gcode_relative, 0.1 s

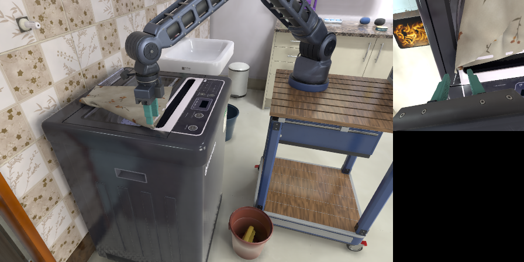R 680 662 971, -1 1 -100, 10 -100 -1, 41. Camera 322 1285 1391, 26 -78 -56, -95 -31 -1

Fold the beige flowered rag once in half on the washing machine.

G91 G1 X9.6 Y-13.1 Z10.6 A0.0 B0.0 C-3.9 S51.8
